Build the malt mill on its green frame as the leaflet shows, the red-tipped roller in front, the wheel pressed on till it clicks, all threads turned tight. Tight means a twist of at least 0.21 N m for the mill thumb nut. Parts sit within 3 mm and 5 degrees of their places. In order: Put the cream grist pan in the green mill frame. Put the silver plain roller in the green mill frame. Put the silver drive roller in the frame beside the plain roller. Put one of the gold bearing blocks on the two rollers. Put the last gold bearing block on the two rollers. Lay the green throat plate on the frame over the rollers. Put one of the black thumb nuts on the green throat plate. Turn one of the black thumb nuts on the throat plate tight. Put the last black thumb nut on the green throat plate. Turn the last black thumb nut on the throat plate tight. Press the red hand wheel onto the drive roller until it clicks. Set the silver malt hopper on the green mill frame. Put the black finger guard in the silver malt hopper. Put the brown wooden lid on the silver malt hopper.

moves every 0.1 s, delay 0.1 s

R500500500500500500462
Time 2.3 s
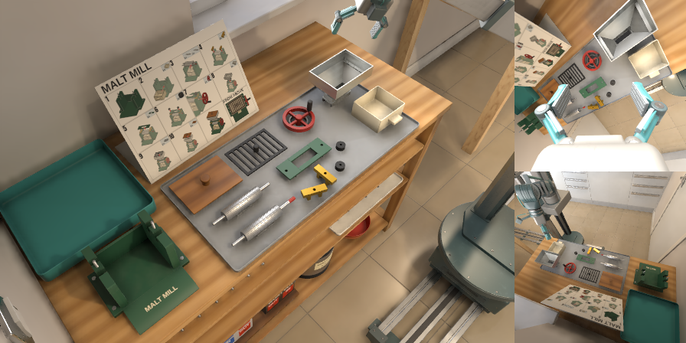C552 R557659480476595520597522513096e594615465

R501502500500502500500
R504504500499506501500
R509511499497514503500
R515519498495523505500
R521528498493533507500
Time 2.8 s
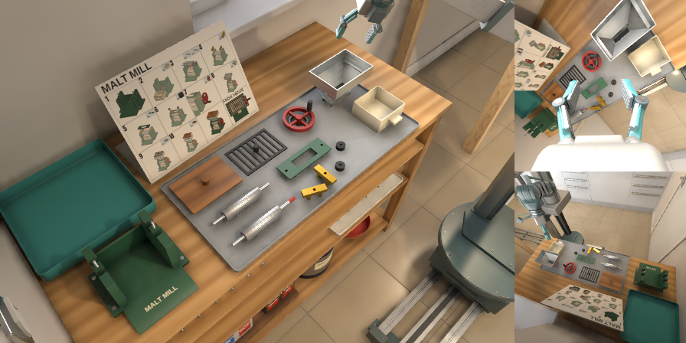C552 R559661480476595521597524503061e595616464

R525534497491540508500
R528537497490544508500
R530538497490546509500
R530538497490547509500
R530538497490547509500
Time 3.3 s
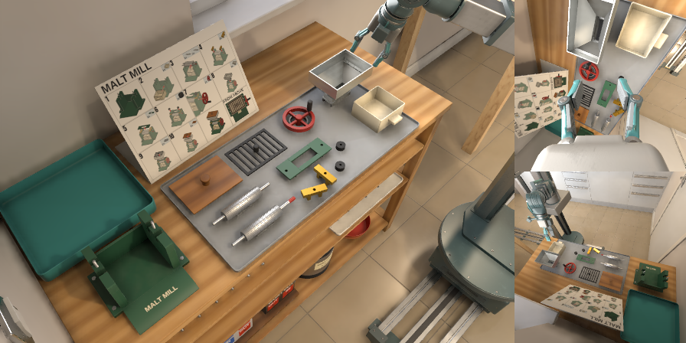C552 R569675479477595523579532447058e604628462

R530538497489547509500
R530539497489547509500
R530539497489548509500
R530538497490548509500
R530538497490547509500
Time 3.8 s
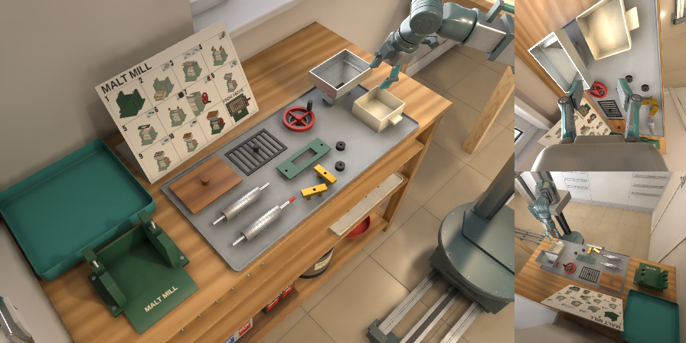C552 R582692477480595523523527406058e616642460

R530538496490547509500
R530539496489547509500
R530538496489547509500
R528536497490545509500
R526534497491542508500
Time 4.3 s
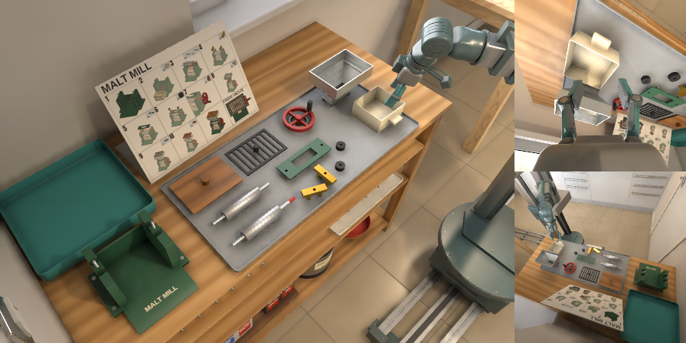C552 R594708476482596521456512411058e627655459

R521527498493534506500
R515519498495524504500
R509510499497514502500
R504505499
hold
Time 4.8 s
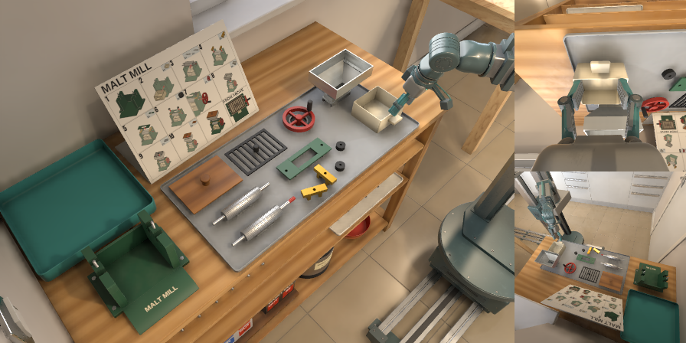C552 R601717475484597520424501435058e635664458

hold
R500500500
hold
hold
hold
